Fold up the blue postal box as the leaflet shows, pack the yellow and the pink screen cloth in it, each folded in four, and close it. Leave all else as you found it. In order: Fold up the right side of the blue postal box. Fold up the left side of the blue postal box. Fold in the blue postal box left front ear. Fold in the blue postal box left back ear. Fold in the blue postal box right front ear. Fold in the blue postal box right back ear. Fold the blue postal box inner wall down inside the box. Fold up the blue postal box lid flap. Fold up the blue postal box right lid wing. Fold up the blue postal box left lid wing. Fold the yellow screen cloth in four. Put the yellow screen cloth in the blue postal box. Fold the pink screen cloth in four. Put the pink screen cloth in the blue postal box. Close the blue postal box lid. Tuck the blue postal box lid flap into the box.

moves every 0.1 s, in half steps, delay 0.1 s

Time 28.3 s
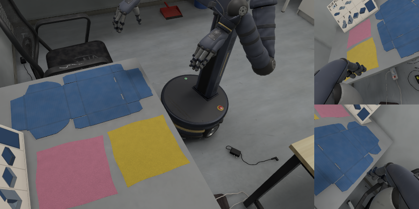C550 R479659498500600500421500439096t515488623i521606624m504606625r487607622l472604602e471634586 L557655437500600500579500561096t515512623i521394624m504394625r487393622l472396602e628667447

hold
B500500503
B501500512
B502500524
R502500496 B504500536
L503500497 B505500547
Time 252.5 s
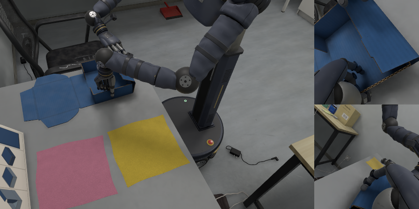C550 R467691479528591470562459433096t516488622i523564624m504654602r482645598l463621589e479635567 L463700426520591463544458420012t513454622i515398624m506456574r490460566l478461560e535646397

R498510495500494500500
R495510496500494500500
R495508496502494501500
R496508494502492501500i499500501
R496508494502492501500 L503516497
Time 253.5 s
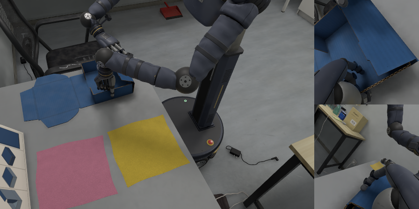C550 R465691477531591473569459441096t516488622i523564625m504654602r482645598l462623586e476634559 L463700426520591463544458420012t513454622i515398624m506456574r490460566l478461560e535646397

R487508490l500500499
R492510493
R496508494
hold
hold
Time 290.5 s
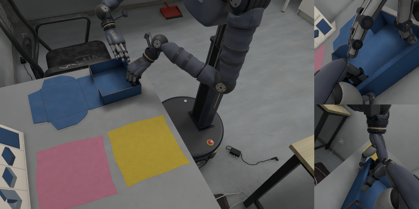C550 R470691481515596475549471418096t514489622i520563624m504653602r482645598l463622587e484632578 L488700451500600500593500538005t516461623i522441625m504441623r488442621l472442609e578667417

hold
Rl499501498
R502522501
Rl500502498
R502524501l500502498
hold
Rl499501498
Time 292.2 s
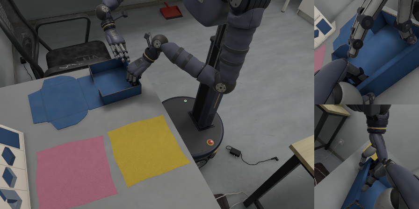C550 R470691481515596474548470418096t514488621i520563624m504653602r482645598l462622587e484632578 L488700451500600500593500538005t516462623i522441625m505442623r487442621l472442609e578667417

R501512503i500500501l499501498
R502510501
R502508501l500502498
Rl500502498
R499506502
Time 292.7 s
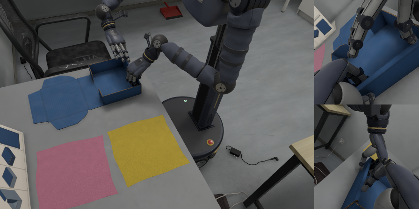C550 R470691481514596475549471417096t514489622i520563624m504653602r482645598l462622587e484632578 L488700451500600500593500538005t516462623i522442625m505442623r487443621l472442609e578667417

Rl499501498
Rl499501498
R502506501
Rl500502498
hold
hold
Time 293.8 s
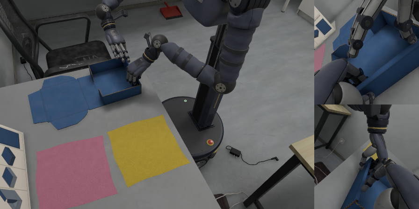C550 R470690481514596476549472417096t514488621i520564624m504653602r482644598l462622587e484632578 L488700451500600500593500538003t515461623i518443624m504443622r488443621l473443609e578667417

hold
Rl500502498 Li496519491m501508496l500501500
hold
L500502504500502500500
Rl499501498
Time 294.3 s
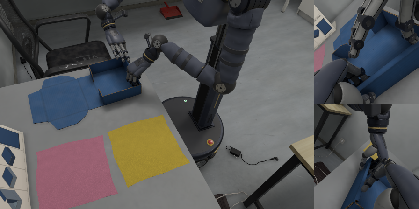C550 R470690481514596476549472417096t514489621i520564624m504653602r482645598l462623586e484632578 L488700450500600500593500538003t517461623i524443625m505444622r488444620l472445609e578667417

Rl499501498
hold
Rl500501498
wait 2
Rl499501498 Li496520490
hold
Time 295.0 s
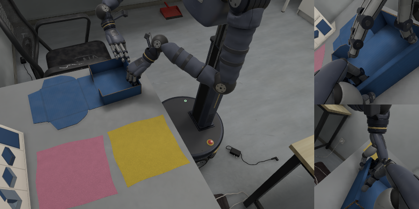C550 R470690481514596476549472417096t514489621i520563624m504653602r482645598l463621588e484632578 L488700450500600500593500537003t517461623i525443625m505444622r488444620l472445609e578667417

hold
Rl500502498
Lt499469484i491520490m500506497l500499500
hold
R500504500l499501498
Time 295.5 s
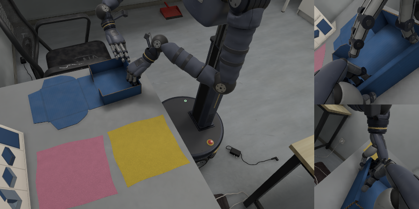C550 R470690481514596476549472417096t514489622i520563624m504653602r482645598l463622587e484632578 L488700451500600500593500537003t517461623i522443625m505443622r488444620l473444609e578667417

Rl499501498
R500506500
Rl499501498
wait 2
R502508501l500502498
R502514501
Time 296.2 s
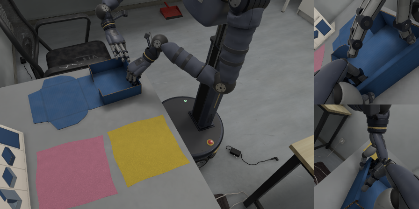C550 R470690481514596476549472417096t514489621i520564624m504653602r482645598l463621589e484632578 L488700451500600500593500537003t516461623i521443625m505443622r488444620l473444609e578667417

R500520500
R500524500l499501498
Rl499501498 Lt502471486m500508496l500501500
R502526501
Rl499502498
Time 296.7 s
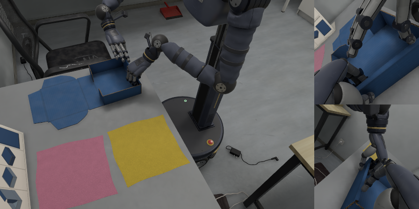C550 R470691481515595474548470418096t514488621i520563624m504653602r482645598l462621588e484633578 L488700451499600500593501537003t516461623i521443625m504443623r488444620l472444609e578667417

hold
R499528502
Rl500501498
R501526503l500501498
hold
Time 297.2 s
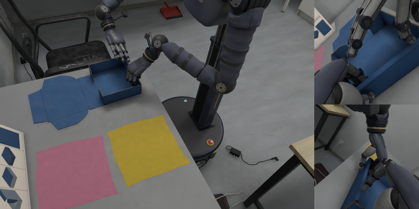C550 R470691481515595474548470418096t514488621i521564624m504653602r482645598l462623585e484633578 L488700451499600500593501537003t516461623i521442625m504443623r488444620l472444609e578667417

Rl500500501
Rl500499501
Rl500499501
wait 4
Ri500499500
Ri500499500
R502526501i500499500
Ri500500501
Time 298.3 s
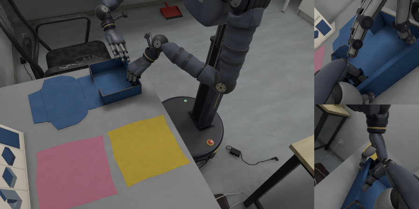C550 R470691481515595474548470418096t514488621i521564623m504653602r482645598l462623585e484633578 L488700451499600500593501537003t516461623i521442625m504443623r488444620l472444609e578667417

R501520503i500500501 Lt502472486r501504499l501500499
R501514503
R502510501
R502508501i500499500
R500506500504498502500
R500506500504492500500
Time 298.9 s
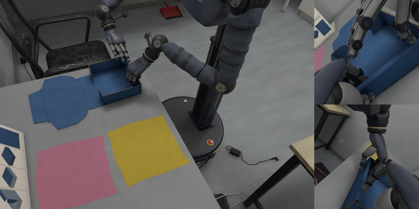C550 R470691481515596475549471418096t514488621i520564623m504653602r482645598l462623585e484632578 L488700451500600500593500537003t516461623i521443625m504443622r488444620l473444608e578667417

R499506497506486500500
R498504495507480499500i500499500
R498506495510472497500
R497506492510468496500
R497506492512466496500
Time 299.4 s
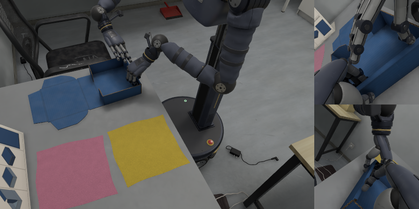C550 R470691480520597484563475426096t514488621i520564623m504653602r482645598l462623585e478633568 L488700451500600500593500537003t516461623i521443625m504443622r488444620l473444608e578667417

R499506493513466499500
R499506493514466502500
R500506494517468505500
R500506494519470508500
R502506494519474508500
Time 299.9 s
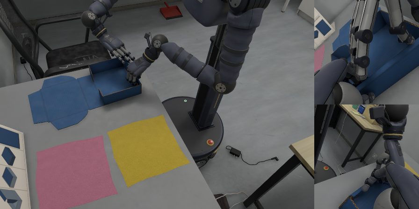C550 R469690478522598503582483446096t514488621i520564623m504653602r482645598l462623585e472631553 L488700451500600500593500537003t516461623i521443625m504443622r488444620l473444608e578667417

R502506496515478506500
R500506500511484505500
R499506502507490503500
hold
hold
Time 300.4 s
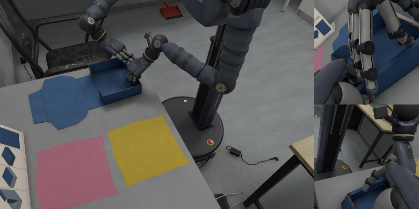C550 R469690478517597515590491458096t514488621i520564623m504653602r482645598l462623585e470630546 L488700451500600500593500537003t516461623i521443625m504443622r488444620l473444608e578667417

R501508503
R500512504497504501500
R500518506493508501500
R500522506490508503500 L499502497
R500524506490508503500
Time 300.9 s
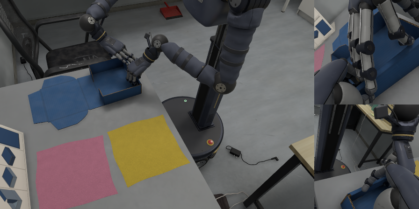C550 R470690478518598509588488455096t514488621i521563622m504653602r482645598l462623585e471630549 L488700451500600500593500537003t516461623i521443625m504443622r488444620l473444608e578667417

R497526507490508503500
R497526507492508503500i500501501
R497526507492508503500
R498526506493508501500
R498526506497506503500 Lt501473487r501505498l500499500
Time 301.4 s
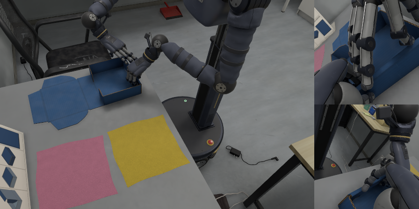C550 R470691478518598499585484450096t514488621i521563621m504653602r482645598l462623585e473632555 L488700451499600500593501537003t516461623i521443625m504443622r488444620l473444608e578667417

R498528506
Ri500500501
hold
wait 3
Lt500478490i499518492m500507497r500504498l499499501
L499504497t500481492i499516493m500506497r500503498
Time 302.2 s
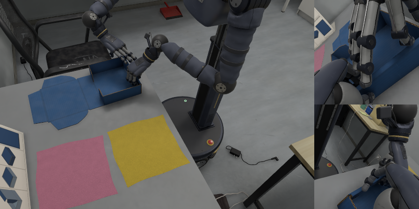C550 R470691478518598497584483449096t514488621i521563621m504653602r482645598l462623585e473632556 L488700451499600500593501537003t516461623i521443625m504443623r489444620l473443609e578667417

R498528504 Lt500483493
Lt500484494i499515494m501505498r500502499l500501500
L499506497t500485494i499514494
Ri500500501 Lt500486495m500504498r500502499
L499506497i500513495m500504498l500501500
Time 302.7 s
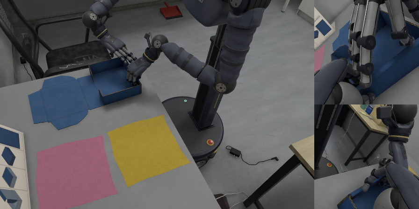C550 R470691478518598497584483449096t514488621i522563620m504653602r482645598l462623585e473632556 L488701451499600500593501537004t516462623i520442625m504443623r488444620l472443609e578667417

R498528506 Lt500487495
R498528506 Lr500501499
hold
R498528506i500500501
Lt499487496r500501500
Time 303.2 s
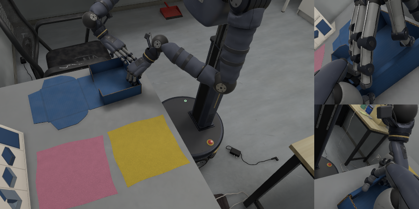C550 R470692478518598497584483449096t514488621i522562619m504653602r482645598l462623585e473632556 L488701451499600500593501537004t516462623i522442625m504443623r488443620l472444609e578667417

R496528505
hold
R496528505
Ri500500501
hold
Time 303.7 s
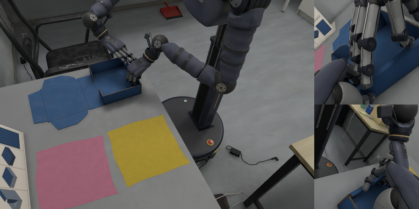C550 R470692478518598497584483449096t514488621i522563618m504653602r482645598l462623585e473633555 L488701451499600500593501537004t516462624i522442625m504443623r488443620l472444609e578667417

R498528506 Lt499489496i499510496m500503499
Lt499492497i499509497m500502500r500501500
R495528507 Lt499493498i499508497m500501500r501500500
Ri500500502 Lt499495498i499507497
Li499506498m501500500r500499500
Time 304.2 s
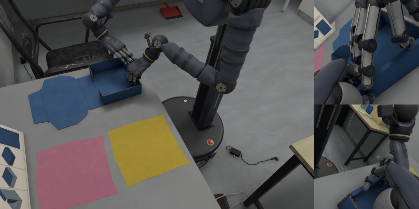C550 R470692478518598497584483449096t514488621i522563617m504653602r482645598l462623585e473633555 L488701451499600500593501537005t516462624i521442625m504442623r489443620l472444609e578667417

R496528505 Lt499496499
Li499507498r499498501
Lt500497499m499500500
R495528507i500500501 Li500507498
Li500506498
hold
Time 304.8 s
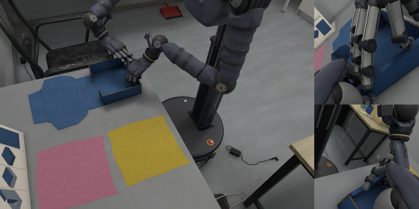C550 R470693477518598497584483449096t514488621i523563615m504653602r482645598l462623585e474633555 L488701451499600500593501537006t516463623i521442625m504441624r488441621l472444609e578667417

Lt500497499m500499501
R496528505
Ri500499502
R495528507
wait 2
R495518507501500503500 Lt499495499i499507498m500501500r500501500
R494508509i500500502 L498502499t500486495i499512495m500503498
R495490511500504500500 L500500500t501476490i499517493m500506498r500503499
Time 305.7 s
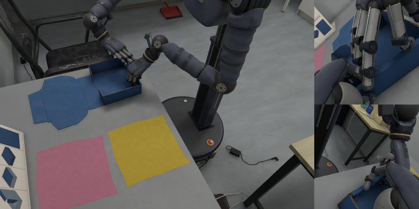C550 R470693477518598497584483449096t514488621i523564615m504653602r482645598l462623585e474633555 L488701451499600500593501537006t516463624i521442625m504441625r488441621l472444609e578667417

R496470516497508497500 Lt502475489m500505498r500503499
R497450518493514495500 Li499518492m501505498l500501500
R495448524491520494500 Lt503475489m501506498
R493456527491522496500 Lr500502499l501502500
R490464530491524496500
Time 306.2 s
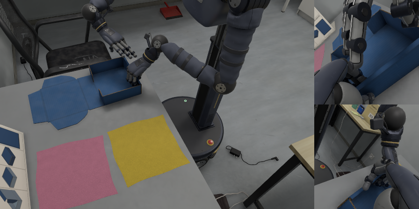C550 R468683482521597490577477440096t514488621i523563616m504653602r482645598l462623585e476630568 L488701451500600500593500537004t514461623i517443625m504443624r488443621l472444609e579667417

R490472530491524496500
R494480532493524497500
R494486532493522497500 Lm500506497l500500499
R494490530494518498500e519482544
R495496522496514498500 L500500500
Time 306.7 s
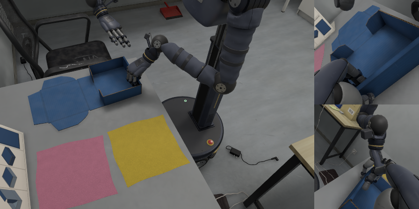C550 R466676491520596478561470427096t514489621i523563616m504653602r482645598l462623585e482626582 L488701451500600500593500537004t514461623i517443625m504443624r487443620l472445609e579667417

R498498514496510498500
R500500506
hold
hold
hold
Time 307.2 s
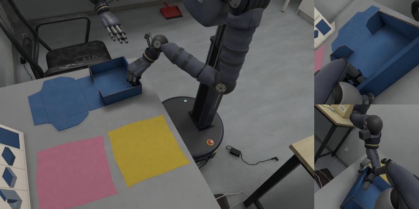C550 R466675493519595475556468424096t514489621i523563616m504653602r482645598l462623585e484625585 L488701451500600500593500537004t514461623i517443625m504443624r487443620l472445609e578667417

Ri499505504m500492508r500499501
Rt501500501i498518510m499454524r501480515l502493507
Rt500500501i495532509m500409508r504428519l507462519
Rt499499501i495534502m502408467r507403484l515427503
Rt502499501i495521498m502445450r506428454l515429468
Ri497509498m502484466r504472453l508460460
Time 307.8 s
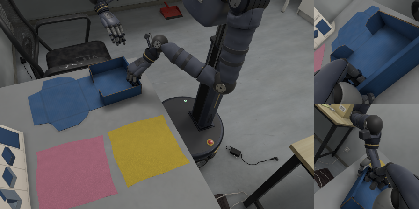C550 R466676493519595475556469424072t514488623i518601625m505550596r488552601l475561598e484625585 L488701451500600500593500537004t514461623i517443625m504443624r487443620l472445609e578667417

Rt501500500l501492475
Rm500500497l500500494
Rt499508501i500496501m500500499r500500498l500500495
R501502503500502500500t499515501i499489502l501500496 L501500498
R500506506498502499500t500515498i500488501 L500500496
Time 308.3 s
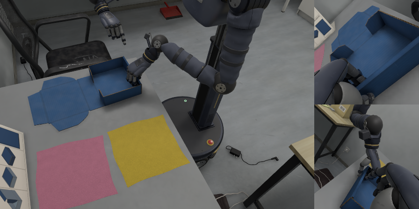C550 R466676493519595475556469424065t515493624i515602625m506544575r490540566l478539561e484625585 L488701451500600500593500537004t514461623i517443625m504443624r487443620l472445609e579667417

R497508512498504499500t500512492i500487495 L499500491500502500500
R496510516498506499500t501512484i500489490 L499500487500506500500
R495512517496508498500t501510486i501488483 L499500482500508500500e499492471
R494514519496510498500t500511490i501490487 L498498478500510500500t503476489i503519492r500501500
R494516519496510498500t500504496i501492493 L500500474500512500500
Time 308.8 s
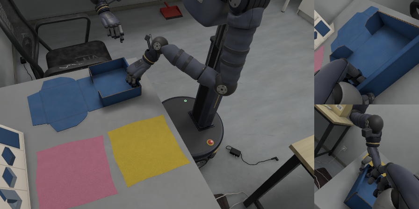C550 R465678497518594471551466421031t517515609i516579611m506544574r490540566l479539560e487624589 L487701447500600500595500533004t514461623i518442625m504443624r487444620l472445609e579665411

R494514519496508498500t500504499i500497499 L499500471500516500500i500518493
R494514519496510498500t500501500i500499500 L498500469500518500500t499475489i496515494r501502500
R494516519496510498500t500506499i501495498m500500498r500500498l500500498 L496500466500520500500
R494514521496508498500t500499500i500498500m500500499r499500500l500499500 L497500464500520500500
R494514521496508498500t501504499i501494499m500500498r500500499l500500499 L495500464500520500500
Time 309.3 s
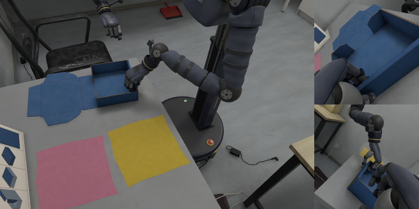C550 R463682502517593466544462418020t516522606i517571606m506544573r490540565l479539559e491624593 L487701439500600500599500517004t517462624i523443625m504443624r488444621l472445609e580661399

R494514519494510498500t500499500i499502501m500500501r500500501l500500501 L496500468500522500500
R494514519494510498500i500502501 L496500468500522500500t500476489i497516493r500503499
R494514519496510498500t500498501 L496500468502522501500
R494516519496508498500i500501500 L495500470502524501500
R494516519496508498500 L495500470500524500500i499518492
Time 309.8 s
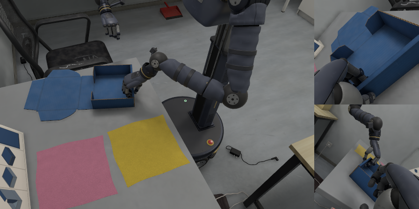C550 R461686507515591461535458416021t517522606i517572608m506544574r490540566l479539560e495625595 L486701430500600500600500496004t517461624i521442625m504443624r488445621l472445609e579654387

R494514521496510498500 L495500470501524498500
R495514522496510498500 L494500472501524498500
R496514520496508498500 L495500474500524500500t498476490i496516493r500502499
R494514519496508498500 L495500474500524500500
R494514519496510498500 L495500474500524500500
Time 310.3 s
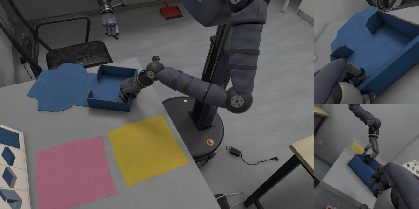C550 R460690513513589456528454416022t517521607i517573608m506544574r490540566l479539560e498625598 L484701422500600500596500473004t517462624i523442625m504444624r488445621l472445609e577646376

R494516519496510498500 L495500474500524500500i498518492
R494514519496508498500e507498505 L495500476500524500500
R494514519496508498500e507498505 L494500478500526500500
R494514521496510498500e509502506 L494500478500526500500
R494516519496510498500 L494500478502524501500
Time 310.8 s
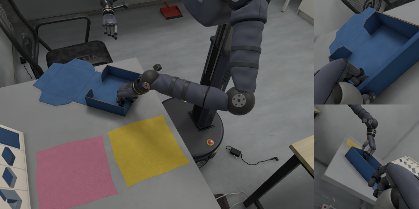C550 R458694519510587451518450415022t517521607i517573608m506544574r490540566l479539560e501625599 L482701415500600499586500449004t517462624i523442625m504444624r488445621l472445609e573639369

R496514520496510498500 L494500478502524501500
R495512517496508498500 L494500483500526500500
R496512516496506498500 L494500483500526500500
R498510510498506499500 L495500485500526500500
R499506508 L495500485500526500500
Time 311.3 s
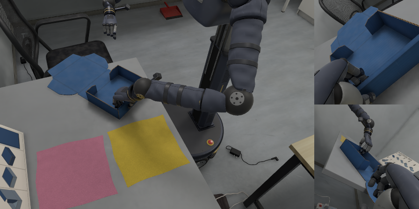C550 R456698523507585448511448416022t517521607i517573608m506544574r490540566l479539560e503627600 L480701410500600500571500430004t517462624i523442625m504444624r488446621l472445609e569635366

L494500487500528500500
R500500500498500499500 L496500488500528500500
L496500490500526500500t498476489r501503499
L495500491500526500500
L495500491500526500500
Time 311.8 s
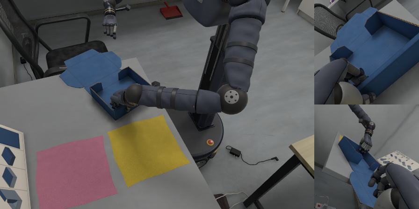C550 R456698524507585447511447416022t517521607i517573608m506544574r490540566l479539560e504627600 L479701407499600500551500414004t517462624i523442625m504444624r488446621l472445609e563634367

L496500494501524498500
L497500497500520500500
L498500499500518500500
L498500499500514500500
L498500499500510500500
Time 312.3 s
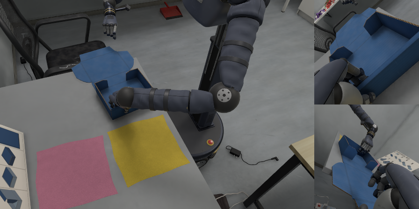C550 R456698524507585447511447416022t517521607i517573608m506544574r490540566l479539560e504627600 L478701406500600500534500406004t517462624i523442625m504444624r488446621l472445609e559634368

L500500500500508500500
Lt497477489
hold
hold
R496500498 Lt498488496i498509497m500503499r500502499
